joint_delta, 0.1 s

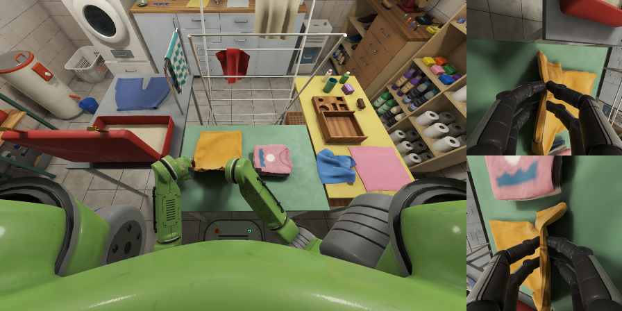R joints -42 -27 33 110 122 120 -4, 385 -20 920, 42 -1 -91, -91 0 -42, 0, tips 19 -8 145, 18 7 144, -18 8 144, -18 -7 144. L joints 3 -33 21 128 145 112 -39, 387 206 922, 42 0 -91, 91 0 42, 0, tips 19 9 145, 18 -6 143, -18 -7 144, -18 7 145. Torso joints 773. Base. Head 0 62. Camera 95 0 1600, 47 0 -88, 0 -100 0

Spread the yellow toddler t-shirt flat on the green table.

R489486484508518492525500t500520489i500471482m500471482r500529482 L499479486505503487506500t500479488i500528482m500529482r500470481 B500500500
